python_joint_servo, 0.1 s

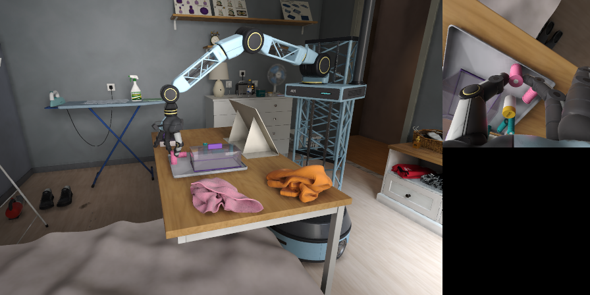R joints 9 72 -12 56 15 54 65, 914 -215 831, 0 1 -100, 6 -100 -1, 25, tips 0 -26 176, 30 120 161, 0 23 178, -30 120 161. Torso joints 592. Base. Camera 1487 837 1223, -61 -73 -30, -77 64 0
arm.servo_j([0.152, 1.252, -0.213, 0.976, 0.259, 0.936, 1.139])
arm.gripper.move(0.025)
arm.move_thumb(0.000, -0.026, 0.176)
arm.move_index(0.030, 0.120, 0.161)
arm.move_middle(0.000, 0.023, 0.178)
arm.move_ring(-0.030, 0.120, 0.161)
torso.move(0.592)
base.move(0.000, 0.000, 0.000)

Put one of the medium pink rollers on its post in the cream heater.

arm.servo_j([0.152, 1.247, -0.213, 0.978, 0.258, 0.938, 1.139])
arm.gripper.move(0.010)
arm.move_thumb(0.000, -0.012, 0.171)
arm.move_index(0.030, 0.112, 0.167)
arm.move_middle(0.000, 0.002, 0.170)
arm.move_ring(-0.030, 0.113, 0.167)
